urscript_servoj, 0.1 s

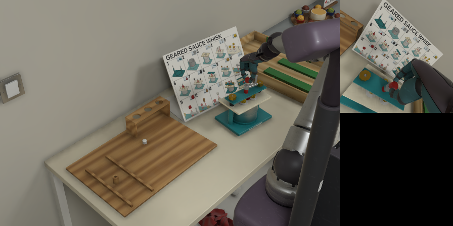R joints 79 47 49 81 -17 34 -31, 519 -391 215, 0 0 -100, 99 -13 0, 8, tips 15 30 124, 15 62 125, 6 45 63, -10 43 56, -22 42 51. Torso joints 719. Base. Camera -365 906 1248, 57 -55 -62, -70 -71 -1
servoj([1.3727, 0.8224, 0.8533, 1.4132, -0.2942, 0.6012, -0.5418])
rq_move(234)
set_thumb([0.015, 0.030, 0.124])
set_index([0.015, 0.062, 0.125])
set_middle([0.006, 0.045, 0.063])
set_ring([-0.010, 0.043, 0.056])
set_little([-0.022, 0.042, 0.051])
set_torso([0.719])
set_base([0.000, 0.000, 0.0000])

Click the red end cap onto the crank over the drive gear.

servoj([1.3705, 0.8303, 0.8488, 1.4151, -0.2969, 0.5925, -0.5437])
rq_move(255)
set_thumb([0.016, 0.041, 0.121])
set_index([0.017, 0.051, 0.122])
set_middle([0.006, 0.044, 0.063])
set_little([-0.021, 0.041, 0.052])
set_base([0.000, 0.000, 0.0002])
